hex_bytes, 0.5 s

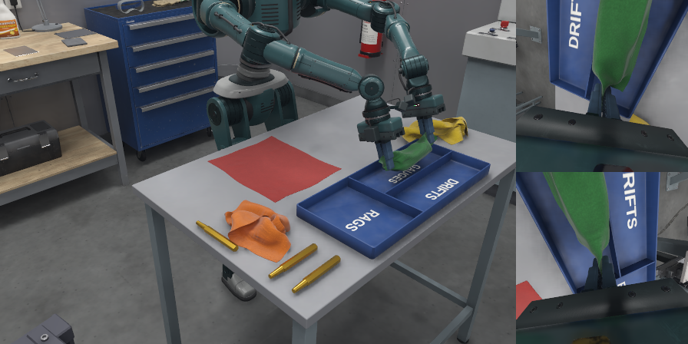R 331 597 1086, 26 93 -26, 62 -36 -70, 4. L 481 591 1224, 25 93 -28, -62 38 69, 4. Base. Camera 665, -1 49 87, 100 2 0

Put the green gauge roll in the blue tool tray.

7E78198DB7E08027FDFD580B7E38EE8187FE802FFF800800800
